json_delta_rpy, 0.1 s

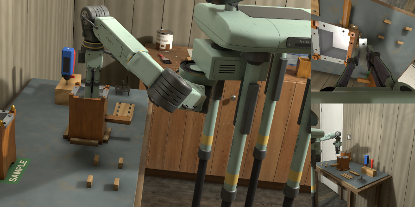R 582 -7 226, 0 0 -100, -1 100 0, 18. Base. Camera 743 1423 816, -24 -89 -39, -97 21 10

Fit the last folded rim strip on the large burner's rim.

{"arm": {"position": {"x": 1.5, "y": -10.1, "z": -0.4}, "rotation": {"roll": 0.1, "pitch": 0.1, "yaw": -4.1}, "grip": 0.11}}
